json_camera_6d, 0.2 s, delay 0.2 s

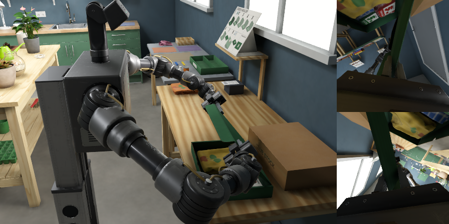R 255 128 1203, 3 -27 96, -77 60 20, 27. L 238 4 1467, 18 52 -83, 77 -60 -21, 8. Base. Camera 1658, -2 -91 -41
{"right": {"position": [0.255, 0.128, 1.203], "rotation": [0.635, 0.748, 0.193, -0.772, 0.605, 0.197], "gripper": 0.027}, "left": {"position": [0.238, 0.004, 1.467], "rotation": [0.608, 0.605, 0.514, 0.772, -0.601, -0.206], "gripper": 0.008}, "base": [0.000, 0.000, 0.000]}

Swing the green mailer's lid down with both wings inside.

{"right": {"position": [0.235, 0.148, 1.211], "rotation": [0.732, 0.660, 0.168, -0.679, 0.690, 0.249], "gripper": 0.027}, "left": {"position": [0.218, 0.023, 1.476], "rotation": [0.700, 0.526, 0.483, 0.686, -0.682, -0.253], "gripper": 0.007}, "base": [0.000, 0.000, 0.000]}
